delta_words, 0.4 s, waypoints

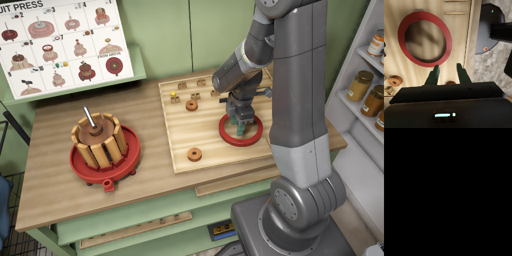R 121 720 629, -4 100 -2, 26 0 -96, 43. Base. Camera 833, -4 75 66, 100 5 0

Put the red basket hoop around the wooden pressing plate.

R right 48 down 48 away 4 tipaway 1 tipright 3 B500500500
